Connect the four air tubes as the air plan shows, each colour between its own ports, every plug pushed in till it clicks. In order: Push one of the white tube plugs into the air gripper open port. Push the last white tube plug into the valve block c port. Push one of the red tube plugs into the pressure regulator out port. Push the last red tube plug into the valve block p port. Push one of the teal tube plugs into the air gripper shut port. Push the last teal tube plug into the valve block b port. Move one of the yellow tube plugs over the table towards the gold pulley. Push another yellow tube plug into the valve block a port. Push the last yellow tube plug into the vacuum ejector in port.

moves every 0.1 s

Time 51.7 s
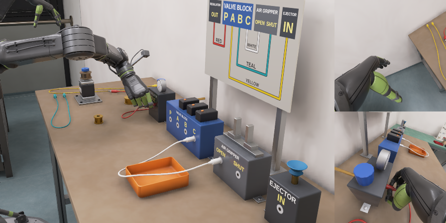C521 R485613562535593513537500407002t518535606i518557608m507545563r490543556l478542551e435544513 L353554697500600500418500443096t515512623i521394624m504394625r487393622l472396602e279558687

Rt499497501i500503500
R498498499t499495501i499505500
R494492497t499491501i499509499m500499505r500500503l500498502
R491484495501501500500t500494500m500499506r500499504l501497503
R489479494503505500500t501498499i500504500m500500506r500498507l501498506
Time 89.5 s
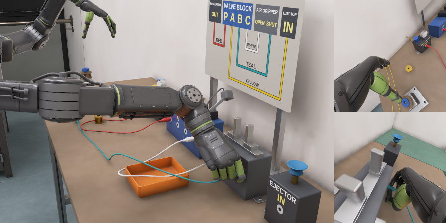C521 R542613437530594513540499408005t517533607i518559608m506545563r489543556l478542551e447556422 L433554611500600500403500477096t515512623i521394624m504394625r487393622l472396602e360558629

R494492497t500491501i499510499m500499505r500500503l501498502
R490484495t500493500m500500506r500499504l500499503
R488474493500499501500t500498499i499504499m500500506r501498507l501498506
R486469493501497502500m500500505r500499504
R474472489502493503500i500499500m500499504r500501504l501500503e485481468
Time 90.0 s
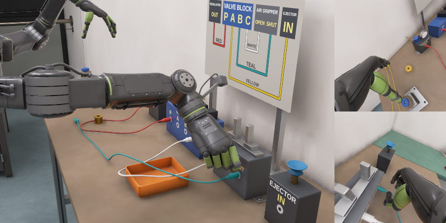C521 R535602434528595514543501410014t517527606i517567607m506545571r490541562l478539557e444551415 L433554611500600500403500477096t515512623i521394624m504394625r487393622l472396602e360558629

R461480487502489504500m500499504r500500502l500500502
R452490499502485503500r500500502
R449497518503483502500l500500502
R452500533502483501500r500499501l501500501
R456500542502483500500r500499501l501500501
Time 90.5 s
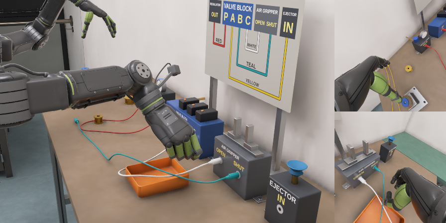C521 R510598442520595524567505426013t517527606i517567607m506544574r490541565l478539559e432546394 L432554611500600500403500477096t515512623i521394624m504394625r487393622l472396602e360558629

R459500545502483500500
R460500546502483500500r500500501
R460499546502482500500e501496502
R460500546502482500500
R461499546502483499500
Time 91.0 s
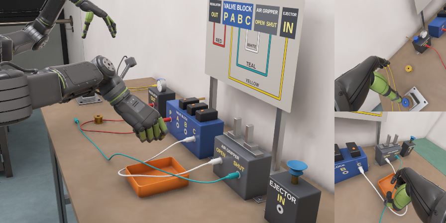C521 R488598468512594532587505451013t517527606i517567607m506544574r490541566l479539560e431546393 L433554611500600500403500477096t515512623i521394624m504394625r487393622l472396602e360558629

R461500546502483499500
R461500546502483500500
R460500546502483500500e513495519
R460499545502483499500e514495523
R461499545502483499500e515495526
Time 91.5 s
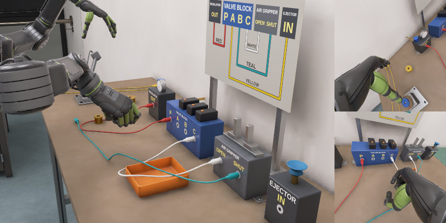C521 R466598493503593537598504481013t517527606i517567607m506544574r490541566l479539560e437544403 L433554611500600500403500477096t515512623i521394624m504394625r487393622l472396602e360558629

R461499545502483499500
R462500545502483499500
R462503543502484500500
R464504541502485500500
R468506537502486499500e511502535
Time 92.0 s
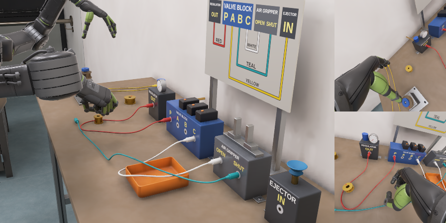C521 R446600518493592539599503511013t517527606i517567607m506544574r490541566l479539560e446544421 L433554611500600500403500477096t515512623i521394624m504394625r487393622l472396602e360558629

R471508533502487499500e509503532
R473510531502488499500
R473511530501489500500
R473513530501489500500
R474513530502489499500
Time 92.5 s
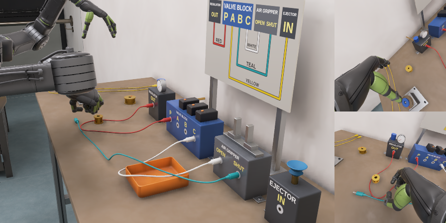C521 R431606535485591539595502533013t517527606i517567607m506544574r490541566l479539560e450547440 L433554611500600500403500477096t515512623i521394624m504394625r487393622l472396602e361558629

R474513529502489499500
R475513527502489499500
R480510521501491499500
R486506514501494500500
R493502506
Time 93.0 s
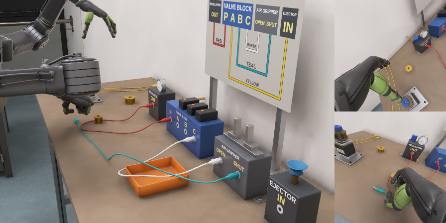C521 R421612547480591537588500547013t517527606i517567607m506544574r490541566l479539560e450553454 L433554611500600500403500477096t515512623i521394624m504394625r487393622l472396602e361558629

hold
R499499499
hold
R499500500
R496504505500501500500
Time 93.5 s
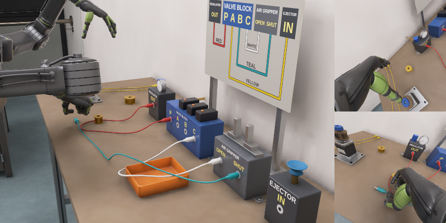C521 R421612548480590538588500547013t517527606i517567607m506544574r490541566l479539560e450554455 L433554611500600500403500477096t515512623i521394624m504394625r487393622l472396602e361558629

R493509510
R492514512500501499500
R492517512500502499500
R494517508
R497515503
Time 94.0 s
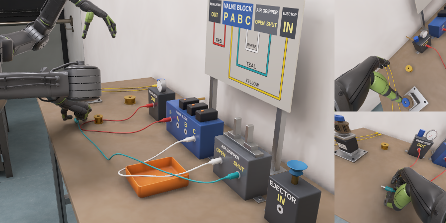C521 R417621554481591538589500545013t517527606i517567607m506544574r490541566l479539560e448560464 L433554611500600500403500477096t515512623i521394624m504394625r487393622l472396602e361558629

R499514500500500500500
R499513499
R499507499
hold
Rt500504501i500496501
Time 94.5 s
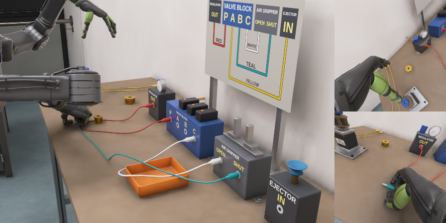C521 R417625554481591538589500545013t517528606i517567607m506544574r490541566l479539560e448564465 L433554611500600500403500477096t515512623i521394624m504394625r487393622l472396602e361558629

hold
Ri500495501
Rt500503500i501495500
Ri501495500
Ri501495500
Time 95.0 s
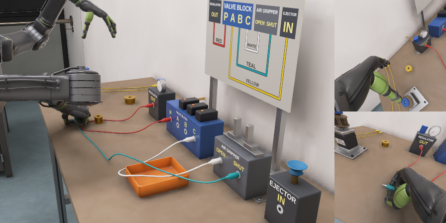C521 R417625554481591538589500545004t518532606i518560608m506544574r490541566l479539560e448564465 L433554611500600500403500477096t515512623i521394624m504394625r487393622l472396602e361558629

Rt499502500i500495500
Rt500499500i500499500
R499501498t500501499i500498499m500500499r500500499l500500499
R499497498t500504498i501497498m500500497r500500497l500500497
R499491498t500505498i501496498l501500497e501491500
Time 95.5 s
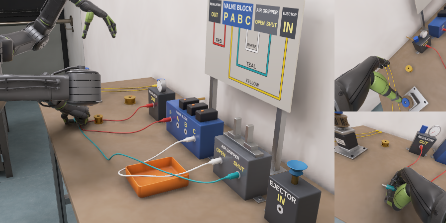C521 R417624554481591538589500545003t518533605i519558607m507544572r490541564l479539558e448563465 L433554611500600500403500477096t515512623i521394624m504394625r487393622l472396602e361558629

R500482499i501495498m500500497r500500497e501485500
R500476499t500502500i500496499m500500497r500500497l501501498
R499476499t500501500i500497499m500500497l500500498
R499480499m500500497r500500497l500500498
R499488499r500501498l500501498
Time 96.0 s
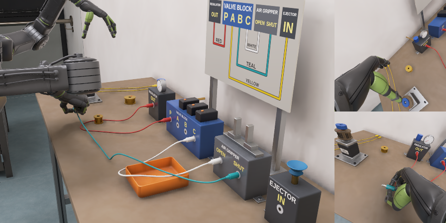C521 R417614554481591538589500545003t518534606i518558608m507544568r490540560l479540555e448556464 L433554611500600500403500477096t515512623i521394624m504394625r487393622l472396602e360558629

hold
hold
hold
R503491496500503501500t500504498i501495497m500500499
R507482492499506501500t500505498i501494497m500501498r500501498l500500499
R513470487498510502500t500506497i501493497m500500497l500501498
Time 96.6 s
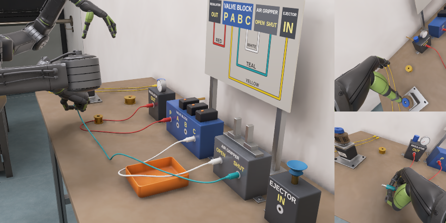C521 R419610553482591538591501541002t518534606i518558608m507544566r490541559l479541553e448553463 L433554611500600500403500477096t515512623i521394624m504394625r487393622l472396602e360558629

R519463483498514503500m500500497r500501498
R528462476498519504500t501507497m500500498r499501498
R535468470497524505500t501508496i502492495l500500499
R539480466496526505500t501510496i502490495
R543491464496526505500t501511495i502489494
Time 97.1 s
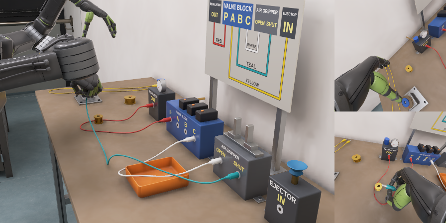C521 R435594539490592539599510504002t518534606i519557608m507545563r490543556l478542551e449542451 L433554611500600500403500477096t515512623i521394624m504394625r487393622l472396602e360558629

R544497463497526504500t502512494i502488493
R544498463497527503500t501511494i502489494m500501499
R542499463497527501500t502512494
R541499464497527499500t502514493i503487493
R541499464498527497500
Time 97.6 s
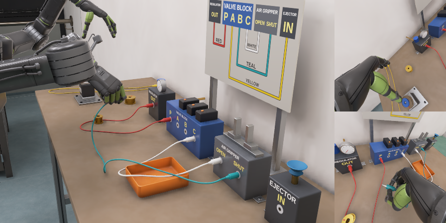C521 R460593520505593536588513455002t518534606i518557608m507545562r489543556l478542551e449541439 L433554611500600500403500477096t515512623i521394624m504394625r487393622l472396602e360558629

R540499466498526495500t501512494i502489494
R540502466497526494500t501511494i502490494e499497496
R538506468498526494500t501509495i502491495e498491500
R533513471498523495500t501508496i502492496e499496502
R528520475498519495500t501510495i502491495
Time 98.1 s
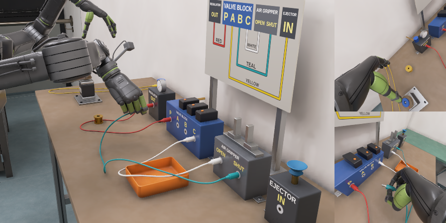C521 R482596502528593525558505419002t518534606i519557608m507545562r489543556l478542551e448540437 L433554611500600500403500477096t515512623i521394624m504394625r487393622l472396602e360558629

R523528480499516496500t501508496i501492496
R519532484499513497500t501507497i501493496
R518530489499510497500t501506497i501494497
R518524494499507498500
R517513500500504499500t501508496i501493496
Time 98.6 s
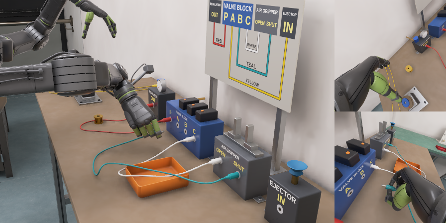C521 R494612494537592515538500408002t518534606i519557608m507545562r489543556l478542551e450549440 L433554611500600500403500477096t515512623i521394624m504394625r487393622l472396602e361558629

R515503503t501507497
R508499502t501506497i501494496
R502498501
hold
R499499499
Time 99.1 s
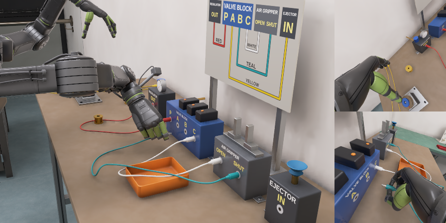C521 R499613496538591515537500407002t518534606i519557608m507545562r489543556l478542551e450550443 L433554611500600500403500477096t515512623i521394624m504394625r487393622l472396602e360558629

hold
hold
R499499498
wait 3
R506499500500500501500
R513499502499500502500
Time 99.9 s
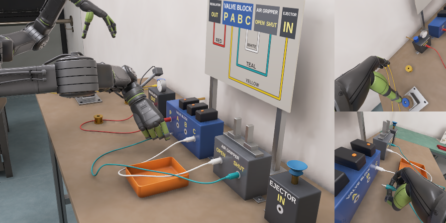C521 R500613496537592515537500407002t518534606i519557608m507545562r489543556l478542551e450550443 L433554611500600500403500477096t515512623i521394624m504394625r487393622l472396602e360558629

R516499504
R516499504500500501500
R514499504
R512498504
R509498504
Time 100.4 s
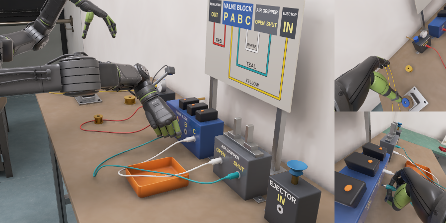C521 R508613499535593514537500407002t518534606i519557608m507545562r489543556l478542551e450552449 L433554611500600500403500477096t515512623i521394624m504394625r487393622l472396602e360558629

R507499502
R506499502
R506499502
hold
Rt501507497
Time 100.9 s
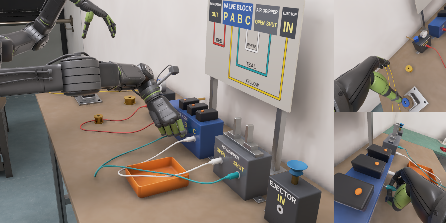C521 R511613500535593514537500407002t518534606i519557608m507545562r489543556l478542551e450552452 L432554611500600500403500477096t515512623i521394624m504394625r487393622l472396602e360558629

R501499499t502508496i501492496
Rt502510495i501491495
Rt502511494i501490495
Rt503515492i502487493
Rt504521487i504481488m500499501
